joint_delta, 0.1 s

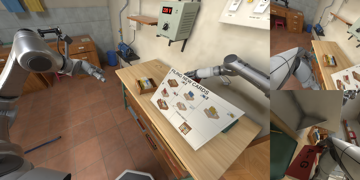R joints 60 59 -50 69 120 -54 -112, 807 -342 941, 68 14 -72, -20 98 0, 104, tips 8 -19 129, 25 118 131, 7 117 132, -11 115 131. L joints 32 63 6 130 -105 92 -74, 498 222 1120, 21 -75 -62, -80 -50 34, 104, tips 9 10 133, 25 -112 135, 6 -113 135, -11 -113 131. Torso joints 692. Base. Camera 137 12 1395, 71 11 -69, 15 -99 0

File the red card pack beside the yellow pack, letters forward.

R523514488541476523571500t501526506i498486505m499493501 L499500501501500500500500 B500500500
